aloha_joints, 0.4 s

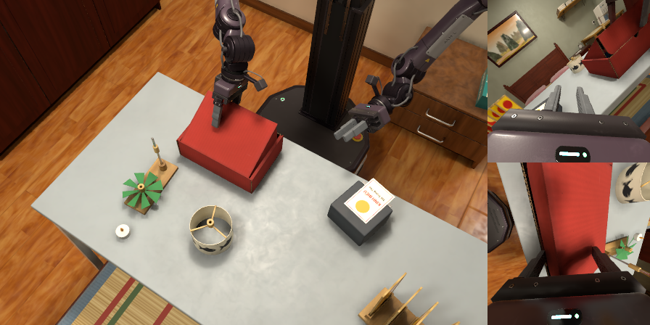R joints 12 18 -43 88 -14 -66 -33, 490 -68 113, 38 1 -92, 92 3 38, 91. L joints -24 36 -38 78 38 36 -4, 377 243 120, 95 -32 -7, -28 -69 -67, 30. Torso joints 927. Base. Camera 1103 429 1205, -41 -29 -87, -55 83 -2
[-0.415, 0.628, -0.666, 1.357, 0.661, 0.632, -0.064, 0.27, 0.207, 0.314, -0.758, 1.528, -0.244, -1.159, -0.568, 0.82, 0.927, 0.000, 0.000, 0.000]

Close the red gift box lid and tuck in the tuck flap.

[-0.367, 0.784, -0.696, 1.273, 0.625, 0.695, -0.168, 0.27, 0.189, 0.100, -0.458, 1.428, -0.513, -1.371, -0.636, 0.84, 0.927, 0.000, 0.000, 0.000]
